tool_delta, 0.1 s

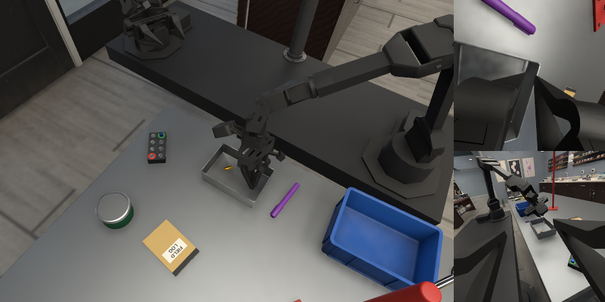R -124 457 667, 68 13 -73, -72 -11 -69, 66. L 92 619 340, -5 88 -47, -46 -44 -77, 13. Camera 690, 4 82 57, 100 -5 0

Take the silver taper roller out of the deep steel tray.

R500500500500500500500 L500498509499501500500
